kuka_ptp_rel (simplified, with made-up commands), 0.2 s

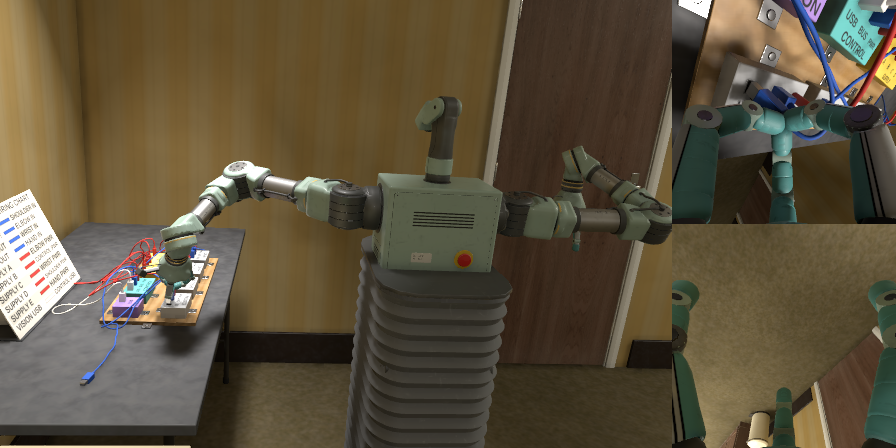R joints 98 101 -70 129 -133 148 151, 232 -474 273, 0 0 -100, 100 0 0, 142, tips 0 -82 147, 71 41 147, -71 41 147. L joints 94 46 110 108 -23 -114 118, 188 682 92, 54 20 -82, 38 81 45, 1, tips 0 8 133, 6 -4 130, -8 -7 133. Torso joints 316. Base. Camera -1267 388 719, 96 -11 -27, -9 -99 7

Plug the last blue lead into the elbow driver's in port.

L: PTP_REL {A1 -0.18, A2 -0.14, A3 0.38, A4 0.15, A5 0.13, A6 0.20, A7 -0.25}
L: GRIP(0.0)
